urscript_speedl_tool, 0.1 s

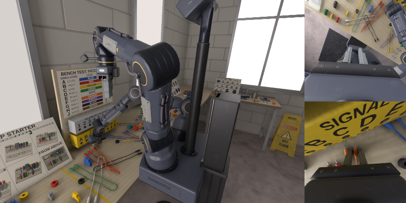R -385 664 926, -28 91 31, 74 0 67, 20. L -176 179 604, 0 100 0, 7 0 100, 20. Base. Camera 679, 1 32 95, 100 -4 0

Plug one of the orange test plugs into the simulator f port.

speedl(in_tool([0.000, 0.001, 0.004, 0.00, 0.00, 0.00]), a=5) # right
rq_move(255) # right
speedl(in_tool([0.000, 0.000, 0.000, 0.00, 0.00, 0.00]), a=5) # left
rq_move(209) # left
set_base([0.000, 0.000, 0.00])
